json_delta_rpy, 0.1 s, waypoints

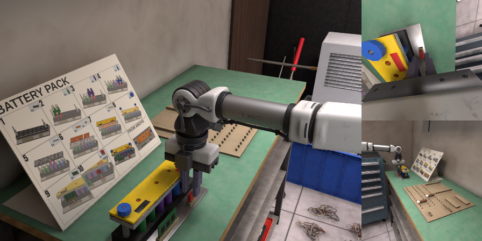R 662 309 51, 0 1 -100, -99 15 0, 18. Base. Camera 445 924 557, 33 -83 -45, -93 -37 0

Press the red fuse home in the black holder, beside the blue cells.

{"arm": {"position": {"x": 0.2, "y": -0.8, "z": 42.5}, "rotation": {"roll": -0.3, "pitch": -0.6, "yaw": 0.5}}, "base": {"forward": -0.3, "left": 0.1, "turn_left": 0.0}}
